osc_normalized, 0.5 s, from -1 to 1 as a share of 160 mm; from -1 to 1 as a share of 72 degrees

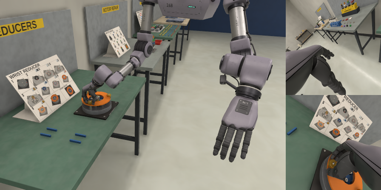R 427 -353 94, -1 0 -100, 8 -100 0, 30, tips 16 24 124, 22 69 125, 5 69 125, -12 41 58, -27 39 53. L 593 425 300, 0 0 -100, -100 0 0, 96, tips 15 12 123, 26 -105 124, 5 -106 125, -16 -106 122, -40 -102 103. Base. Camera 1125 490 692, -73 -50 -46, -57 82 3

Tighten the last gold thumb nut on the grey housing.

[-0.010, 0.005, -0.003, 0.006, 0.001, 0.756, 0.37, 0.000, 0.000, 0.000, 0.000, 0.000, 0.000, 0.000, 0.000, 0.000, 0.003, 0.001, 0.028, 0.001, -0.005, 0.019, 0.000, 0.000, 0.000, 0.000, 0.000, 0.000, -1.00, 0.000, 0.000, 0.000, 0.000, 0.000, 0.000, 0.000, 0.000, 0.000, 0.000, 0.000, 0.000, 0.000, 0.000, 0.000, 0.000, 0.000, 0.000]
